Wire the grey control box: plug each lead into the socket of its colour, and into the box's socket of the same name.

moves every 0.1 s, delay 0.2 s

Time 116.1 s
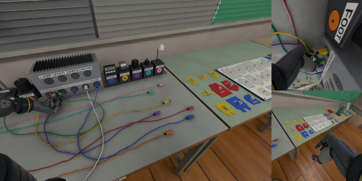C542 R621552286480597516564500576013t515527625i515567626m507543574r490540566l478539560e634552196 L402612363553504585500400505001t514464624i516441625m507456564r490458556l478458552e365554251 E520543

L497497512498499499500
L497496514498500499500
L497496514
R500501502
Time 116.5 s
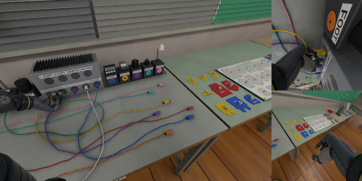C542 R621552287480597517564500576013t515527625i515567626m507543574r490540566l478539560e634552197 L402612364553507584498400510000t511462622i515439626m507455563r490457556l478458551e365554254 E520543

hold
hold
L499498511
L500498509t510472486i508539480m500500501l500500501
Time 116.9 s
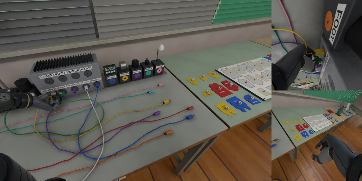C542 R621553286480597517565500576013t515527625i515567626m507543574r490540566l478539560e634552196 L401612365554508584497401512000t509460621i515438626m507455563r490457556l478458551e365554255 E520543

L501497504t508485495i505525490m500500502r500501502l500500502
L502498499503499501500t506503501i501506497m499501505r500502506l502503505
R500500502 L504500495505497502500t505511502i500498499m499501506l501503507
R500500501 L505502490507496502500t505511502i500497499
L506503487507497502500t503509502i500496500r500500502l500500503
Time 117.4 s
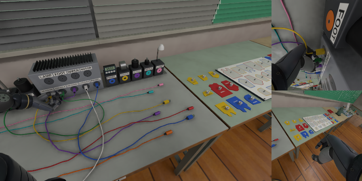C543 R621553286480597516564500576013t515527625i515567626m507543574r490540566l478539560e634552196 L402611364553507584498401510001t511462622i515438626m507455565r490458559l478459553e366553252 E520543

L505502489505498501500t501503501i500498501m500500502r500500502
Lt500499500m500500502r500500502l501500501
L500501499501499500500t499498500i499501500m500500502r500500502
Lm500500502
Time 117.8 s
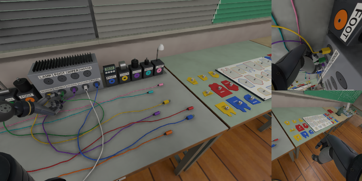C543 R621553286480597516564500576013t515527625i515567626m507543574r490540566l478539560e634552196 L404612360549501587500400501014t516473625i515434625m506456570r490459563l478461559e366551248 E520543

Lt499494500i500507500m500501503r500501501
Li501505500r500501501
Lt500494500i501506500
Lt500495500i501506500
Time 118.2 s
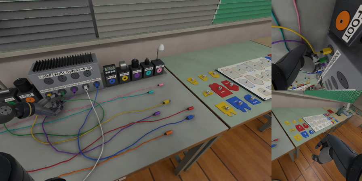C543 R621553286480597516564500576013t515527625i515567626m507543574r490540566l478539560e634552196 L404612359548500588500400500009t515470625i515436626m506456573r490459565l479461559e366551248 E520543

Lt500495500i500506500
Lt500498499i500503499
Lt501491497i502510497m500500499r500500499l500500499
Lt501490497i502511497m500500498r500500497l500499498
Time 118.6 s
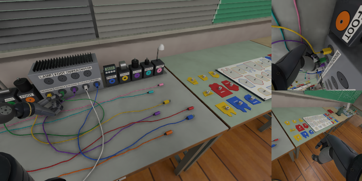C543 R621553286480597516564500576013t515527625i515567626m507543574r490540566l478539560e634552196 L404612359548500588500400500000t515464625i516443626m506457574r490460566l479461559e366551248 E520543

Lm500500497l500500498
Lt501490497i502510496m500500497r500500497l500500498
Lt501489497i502511496m500500497r500500497l500500498
Lt501488496i502512495m500500497l501499498
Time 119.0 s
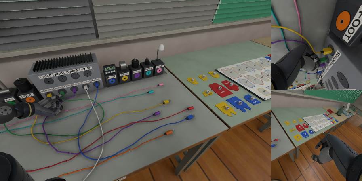C543 R621553286480597516564500576013t515527625i515567626m507543574r490540566l478539560e634552196 L404612359548500588500400500000t515463624i516445626m506457571r490460563l479461557e366551248 E520543

Lt501487496i502514495m500500497r500499498l501499498
L500499502t501486495i502515494m500500497r500499498l500499498
L499499504t501485495i502516494r500499498
L499499506t502484494i503517493m500499498r499499498l500499498
L498498508t502483494i503518493m500499498r499499498
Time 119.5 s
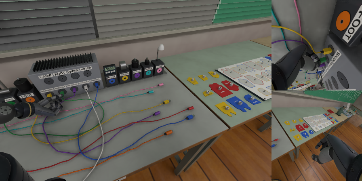C543 R621553286480597516564500576013t515527625i515567626m507543574r490540566l478539560e634552196 L404612359548500588500400500000t515462624i516445626m506457567r490459560l479460554e366551248 E520543

L497498510
L496498512t503483493m500499498r500499498l500499498
L496498514
L497498514
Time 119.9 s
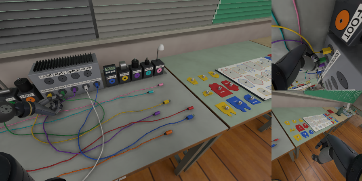C542 R621553287480597517564500576013t515527625i515567626m507543574r490540566l478539560e634552196 L404612360549501587500400501000t514461624i516444626m506456565r490458558l478459553e365551250 E520543

L497496514
R500500502
L497497514
hold
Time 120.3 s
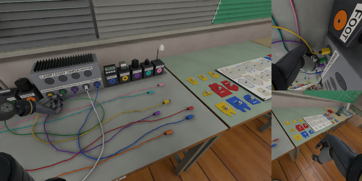C542 R621552287480597517564500576013t515527625i515567626m507543574r490540566l478539560e634552197 L404612362549501587500400502000t514460624i516444626m506455564r490457556l478458551e365552252 E520543

hold
L499498508t503485495i504518493
L500498504t502493498i502509496m500500502r500501503l500501501
L500498504t500503500i499499499m500502507r500501504l501501504
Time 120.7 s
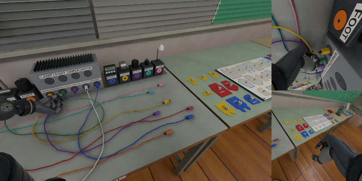C542 R621552286480597517564500576013t515527625i515567626m507543574r490540566l478539560e634552197 L404612362549501587500400502000t514460624i516444626m506455564r490457556l478458551e365552252 E520543

R499501503 L498498505t499507500i497494499m500503509r500502508l501502505
Lt499508501i498494500m500502505
Li499494500m500500503r500501505
Lt500502500i499496500m500499502l500500502
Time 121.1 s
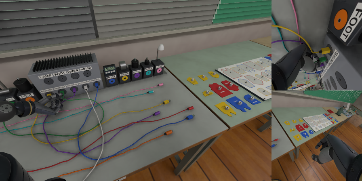C542 R621553287480597516564500576013t515527625i515567626m507543574r490540566l478539560e634552196 L404612361548500588500400501003t515467624i516440625m506458572r490460564l479460556e366551250 E520543

hold
Ll500500502
Li500501500
L498500496t500502500i500500501
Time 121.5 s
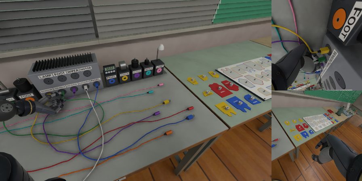C543 R621553286480597516564500576013t515527625i515567626m507543574r490540566l478539560e634552196 L404612361548500588500400500007t515469624i515436625m506457574r490460566l478460558e366551250 E520543

L493499489i500500501l500501501e501508483
L494493486501502502500t500504500i500497500
R500499499 L503483490502504505500
L514477497503506508500
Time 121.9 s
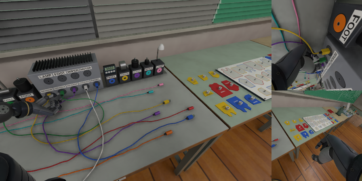C543 R621553286480597516564501576013t515527625i515567626m507543574r490540566l478539560e634552196 L402611358548500588500400500009t515470624i515436626m506457574r490460566l478461559e366552246 E520543

L524477504505509512500l501500500
L532478509506511514500
L539480513506511514500e501480527
L545482515506511514500e499496527
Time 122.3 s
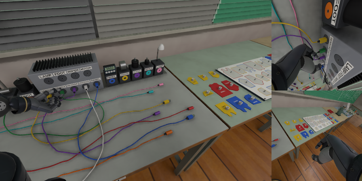C543 R621552286480597516564500576013t515527625i515567626m507543574r490540566l478539560e634552196 L409602358557503582514401493013t515473624i515434626m506456574r490460566l479461559e366545245 E520543

L549483515506511513500
L550485515506510513500
L551487514506509513500
L551490513506509512500
